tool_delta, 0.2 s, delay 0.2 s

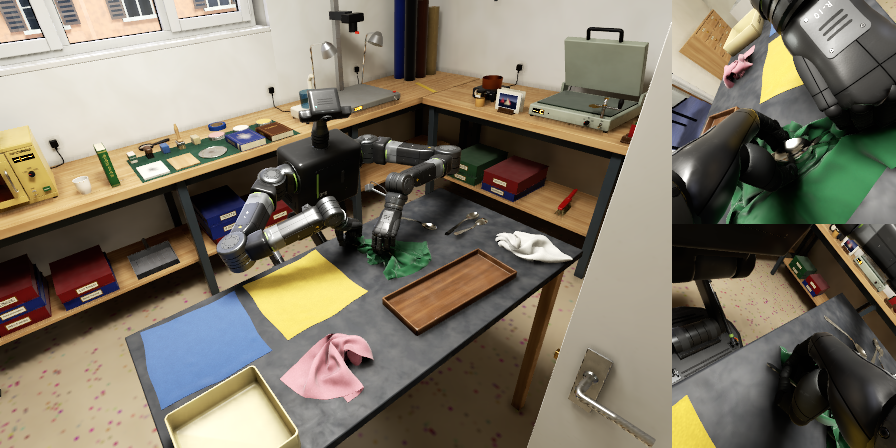R -26 812 1130, 0 100 0, 50 0 86, 0, tips 17 40 106, 20 50 107, 7 43 69, -10 41 62, -21 40 56. L 91 794 1063, 0 100 0, 51 0 86, 15, tips 15 -29 125, 24 -65 126, 7 -54 125, -10 -40 66, -21 -39 59. Base. Camera 823, -4 54 84, 100 8 0

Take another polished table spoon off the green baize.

R500500500500500500501t501502499i500499499m500500497r500500497l500501498 L500500500500500500485t502477493i499512496m499509495r500500497l501500497 B500500500
